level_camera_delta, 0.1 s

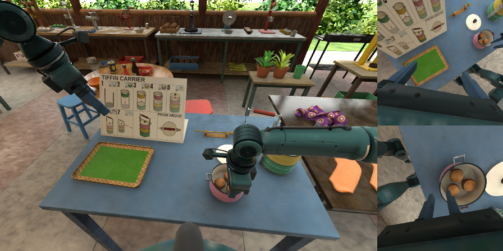R 133 473 258, 0 100 -1, 10 1 100, 29. L -255 237 388, 31 92 23, 64 -1 -77, 109. Base. Head 0 40. Camera 1389, 0 64 77, 100 0 0

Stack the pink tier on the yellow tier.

R501524500500500500500 L500500500 B500500500 E500500
